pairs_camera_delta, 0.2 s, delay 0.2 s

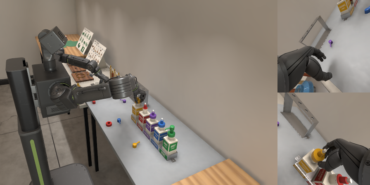R 1 58 1372, -3 89 46, 77 -27 58, 20, tips 12 23 103, 19 62 105, 4 50 103, -9 36 47, -18 35 42. L -267 -38 1676, -4 89 45, -100 -5 1, 45, tips 12 -11 104, 20 -68 105, 5 -68 106, -8 -34 55, -18 -33 50. Base. Camera 829, 4 -89 -45

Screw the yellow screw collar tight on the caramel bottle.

R: position x=-1 y=+0 z=+2 rotation rx=-0.3 ry=+7.0 rz=+3.6 grip=-19 thumb thumb_x=+11 thumb_y=+26 thumb_z=-9 index index_x=-2 index_y=-24 index_z=-7 middle middle_x=+0 middle_y=-8 middle_z=-3 ring ring_x=+0 ring_y=+0 ring_z=+0 little little_x=+0 little_y=+0 little_z=+0 | L: position x=+0 y=+0 z=+0 rotation rx=-0.1 ry=+0.0 rz=+0.0 grip=+1 thumb thumb_x=+0 thumb_y=+0 thumb_z=+0 index index_x=+0 index_y=+1 index_z=+0 middle middle_x=+0 middle_y=+0 middle_z=+0 ring ring_x=+0 ring_y=+0 ring_z=+0 little little_x=+0 little_y=+0 little_z=+0 | base forward=+0 left=+0 turn_left=+0.0
